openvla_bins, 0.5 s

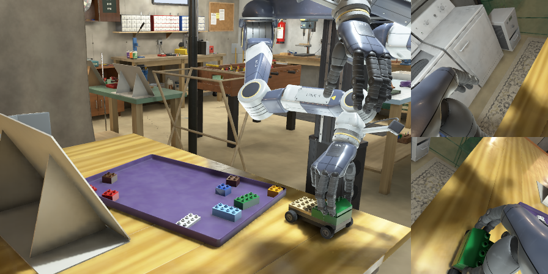R 295 151 902, 6 98 18, -76 16 -64, 61, tips 15 8 124, 24 83 125, 6 83 126, -10 40 66, -21 40 59. L 245 -70 719, -17 95 25, -19 -28 94, 96, tips 15 12 123, 21 -106 124, 4 -106 125, -13 -107 122, -28 -104 102. Base. Camera 1426, 1 -96 -27

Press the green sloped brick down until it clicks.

128 129 128 128 128 128 115 130 153 124 127 117 127 127 117 126 128 128 124 128 128 126 128 128 128 128 128 128 255 128 128 128 128 128 128 128 128 128 128 128 128 128 128 128 128 128 128
